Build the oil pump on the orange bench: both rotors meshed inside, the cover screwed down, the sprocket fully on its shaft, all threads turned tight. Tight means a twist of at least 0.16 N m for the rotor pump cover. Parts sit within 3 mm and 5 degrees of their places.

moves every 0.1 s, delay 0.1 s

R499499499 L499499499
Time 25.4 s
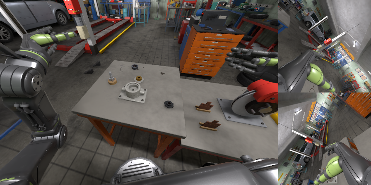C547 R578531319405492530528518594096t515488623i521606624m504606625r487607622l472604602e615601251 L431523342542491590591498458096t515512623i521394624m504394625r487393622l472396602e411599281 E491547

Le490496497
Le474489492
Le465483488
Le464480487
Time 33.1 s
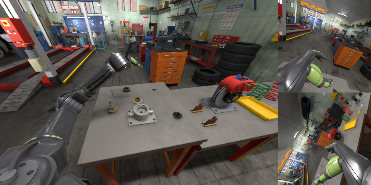C536 R613535262435492576574518565096t515488623i521606624m504606625r487607622l472604602e608605185 L493555402557563553556518419076t515498625i524407626m507407625r490460566l479461559e422571327 E523536

L478546538484508528500
L476549532484511528500
L475551527484514528500
L476551520484517525500
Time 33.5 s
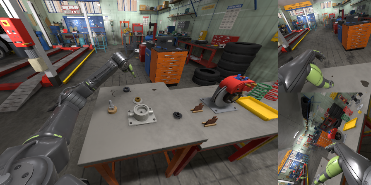C536 R613535262435493576574518565096t515488623i521606624m504606625r487607622l472604602e608605185 L482578416530592526533515407078t515500625i524407626m506407625r490460566l478461560e426567329 E523536

L478549513486520523500
L482543507489520519500
L486534504492518515500
L491524501495515511500
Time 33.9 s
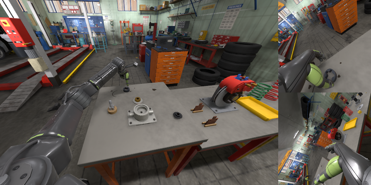C536 R613535262435493576574518565096t515488623i521606624m504606625r487607622l472604602e608605184 L473597419506600503502503400078t515500625i524407626m506407625r490460566l478461560e430568330 E523536

L496514499498510506500
L498506499499505503500
hold
hold
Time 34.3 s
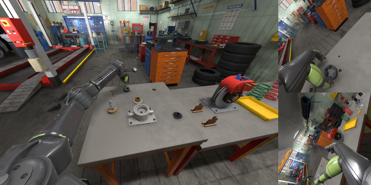C536 R613535262435493576574518565096t515488623i521606624m504606625r487607622l472604602e608605185 L472602419500600500492500400078t515500625i524407626m506407625r490460566l478461560e431568330 E523536

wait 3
L498498499
hold
hold
L498509499t500498500i500501500m500502500
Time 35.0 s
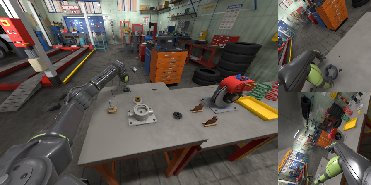C536 R613535262435493576574518565096t515488623i521606624m504606625r487607622l472604602e608605185 L471601419500600500492500400078t515500625i524407626m506407625r490460566l478461560e431568330 E523536

L496519498501500500500t500496500i500503500m500504500e493508497
L496521498i500503500e493508497
L498516499t499500500i500499500m500501500e497506498
L500509500t500495500i500501500m500503500r500500499l500500499
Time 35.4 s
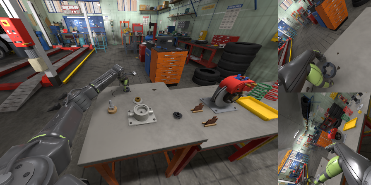C536 R613535262435493576574518565096t515488623i521606624m504606625r487607622l472604602e608605185 L470610418500600500492500400072t515496625i524409626m506410625r490460566l478461560e429571329 E523536

Lt500499500i500502500m500501500l501500500
Lt500495500i500502500m500502500
L499499499i500503500m500505500
Lt500496500i500503500
Lt500496500i500503500m500505500
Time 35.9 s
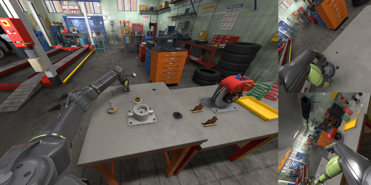C536 R613535262435493576574518565096t515488623i521606624m504606625r487607622l472604602e608605185 L470611418500600500492500400064t515492625i524412626m506415625r490460566l479461559e429572329 E523536

Li500504500m500505500
Lt500496500i500504500m500505500
Lt500496500i500504500m500505500
Li500504500m501500500
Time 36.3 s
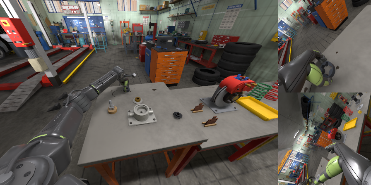C536 R613535262435493576574518565096t515488623i521606624m504606625r487607622l472604602e608605185 L470611418500600500492500400055t515488625i524416626m506420626r490460566l479461559e429572329 E523536

Lt500501500i500504500
Li500505500
Li500500499m500501500
Lt500493499i500502499m499504499
